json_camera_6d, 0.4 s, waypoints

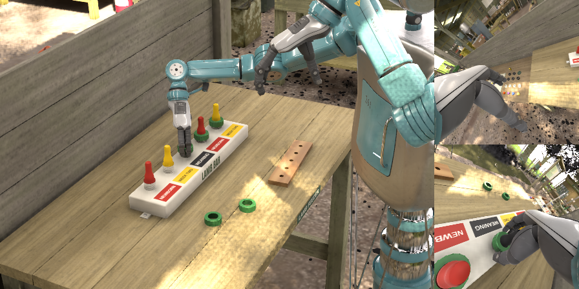R -95 5 2081, 3 88 48, 4 48 -88, 52, tips 14 13 124, 24 80 125, 6 80 125. L 140 -121 1360, 2 87 49, 97 -14 20, 96, tips 15 12 123, 21 -106 124, 4 -106 125. Base. Camera 1087, -2 -87 -48
{"right": {"position": [-0.095, 0.005, 2.081], "rotation": [0.999, -0.042, 0.023, 0.041, 0.481, -0.876], "gripper": 0.052, "thumb": [0.014, 0.013, 0.124], "index": [0.024, 0.080, 0.125], "middle": [0.006, 0.080, 0.125]}, "left": {"position": [0.140, -0.121, 1.360], "rotation": [-0.244, -0.468, 0.850, 0.970, -0.137, 0.203], "gripper": 0.096, "thumb": [0.015, 0.012, 0.123], "index": [0.021, -0.106, 0.124], "middle": [0.004, -0.106, 0.125]}, "base": [0.000, 0.000, 0.000]}

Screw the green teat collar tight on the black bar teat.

{"right": {"position": [-0.095, 0.005, 2.081], "rotation": [1.000, -0.023, -0.008, 0.004, 0.487, -0.873], "gripper": 0.038, "thumb": [0.015, 0.020, 0.124], "index": [0.024, 0.072, 0.125], "middle": [0.006, 0.072, 0.125]}, "left": {"position": [0.140, -0.121, 1.360], "rotation": [-0.244, -0.468, 0.849, 0.970, -0.138, 0.203], "gripper": 0.096, "thumb": [0.015, 0.012, 0.123], "index": [0.021, -0.106, 0.124], "middle": [0.004, -0.106, 0.125]}, "base": [0.000, 0.000, 0.000]}
